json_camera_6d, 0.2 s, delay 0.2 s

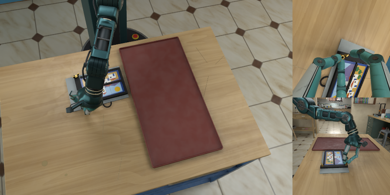R -247 25 1066, -42 23 88, -12 -97 20, 17, tips 0 -8 153, 29 17 152, -8 5 153. Base. Camera 1028, 5 -43 -90
{"arm": {"position": [-0.247, 0.025, 1.066], "rotation": [-0.901, 0.021, -0.433, -0.120, -0.972, 0.202], "gripper": 0.017, "thumb": [0.000, -0.008, 0.153], "index": [0.029, 0.017, 0.152], "middle": [-0.008, 0.005, 0.153]}, "base": [0.000, 0.000, 0.000]}

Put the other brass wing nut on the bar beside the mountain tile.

{"arm": {"position": [-0.247, 0.026, 1.069], "rotation": [-0.901, 0.021, -0.433, -0.120, -0.972, 0.202], "gripper": 0.003, "thumb": [0.000, -0.004, 0.151], "index": [0.029, 0.017, 0.152], "middle": [-0.002, 0.001, 0.150]}, "base": [0.000, 0.000, 0.000]}
